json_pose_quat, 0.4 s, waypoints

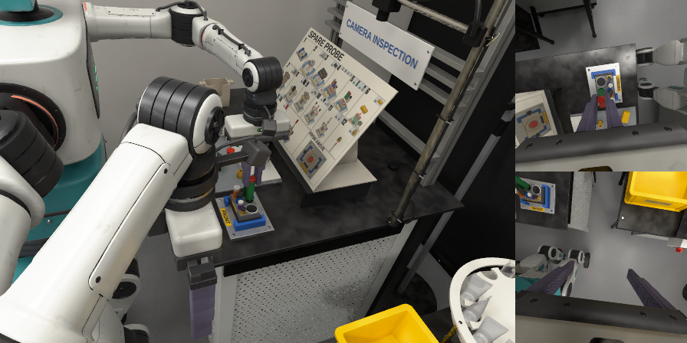R 230 -350 224, 0 0 -100, 0 -100 0, 128. L 439 -53 115, 0 0 -100, -100 1 0, 17. Base. Camera 179 -633 653, 33 70 -63, 93 -35 9
{"right": {"position": [0.230, -0.350, 0.224], "rotation": [0.001, -1.000, 0.000, 0.000], "gripper": 0.128}, "left": {"position": [0.439, -0.053, 0.115], "rotation": [0.001, -0.704, 0.710, -0.001], "gripper": 0.017}, "base": [0.000, 0.000, 0.000]}

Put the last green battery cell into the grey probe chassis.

{"left": {"position": [0.439, -0.053, 0.106], "gripper": 0.008}}
